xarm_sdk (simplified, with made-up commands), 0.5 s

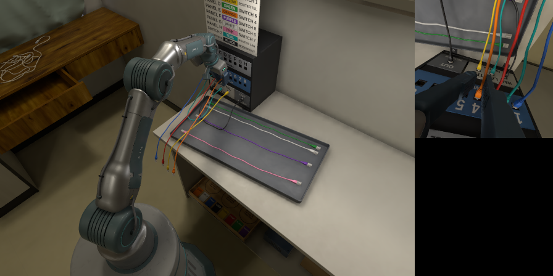R 757 273 899, 34 2 -94, -2 100 1, 16. Base. Camera 61 -424 1681, 40 50 -77, 70 -71 -9
arm.set_servo_cartesian([756.5, 273.1, 898.9, 179.3, 20.0, -179.1])
arm.set_gripper_position(151)
base.move(0.0, 0.0, 0.0)

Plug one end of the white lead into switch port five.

arm.set_servo_cartesian([721.9, 258.4, 948.6, 179.9, 19.1, -179.5])
base.move(0.2, 0.0, 0.0)
